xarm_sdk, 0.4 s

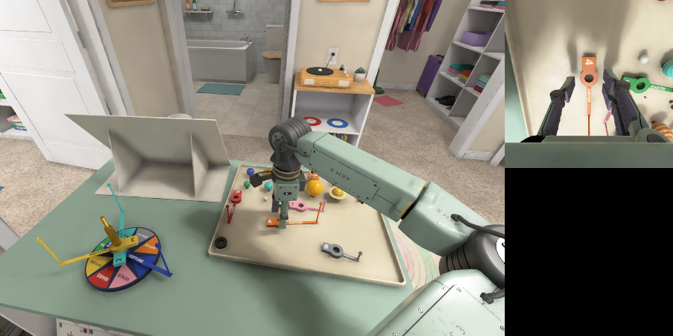R 663 -116 44, 0 0 -100, 100 -5 0, 47. Base. Camera 242 -6 533, 79 -6 -61, -7 -100 0
arm.set_servo_cartesian([663.4, -116.1, 44.1, 179.9, -0.1, 87.4])
arm.set_gripper_position(336)
base.move(0.0, 0.0, 0.0)

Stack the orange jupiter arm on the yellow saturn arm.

arm.set_servo_cartesian([663.6, -115.6, 26.6, 179.9, -0.1, 87.3])
base.move(-0.1, -0.2, 0.0)
